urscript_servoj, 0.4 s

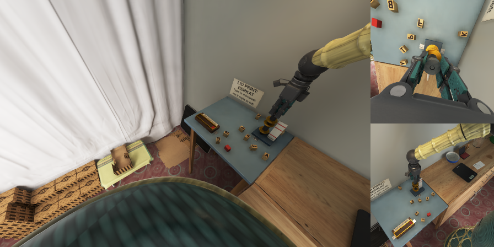R joints 143 -2 24 95 -15 -51 136, 752 12 190, 0 1 -100, 96 -27 0, 31. Torso joints 550. Camera 109 53 598, 51 45 -74, 66 -75 0
servoj([2.5013, -0.0426, 0.4169, 1.6545, -0.2636, -0.8914, 2.3776])
rq_move(184)
set_torso([0.550])

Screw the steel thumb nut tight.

servoj([2.5387, -0.1465, 0.3134, 1.6529, -0.0791, -0.8743, 2.7674])
rq_move(204)
